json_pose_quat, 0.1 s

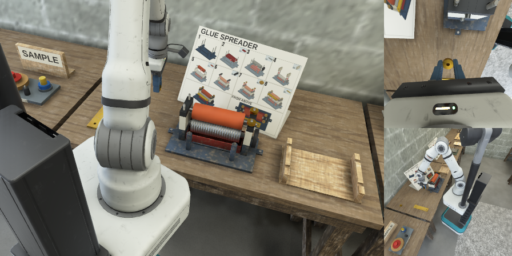R 428 216 161, 0 1 -100, -89 -45 0, 25. Base. Camera -274 -363 794, 63 39 -67, 56 -82 6
{"arm": {"position": [0.428, 0.216, 0.161], "rotation": [0.003, -0.853, 0.522, 0.004], "gripper": 0.025}, "base": [0.000, 0.000, 0.000]}

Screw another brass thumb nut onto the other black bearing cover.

{"arm": {"position": [0.435, 0.187, 0.185], "rotation": [0.002, -0.922, 0.386, 0.000], "gripper": 0.016}}
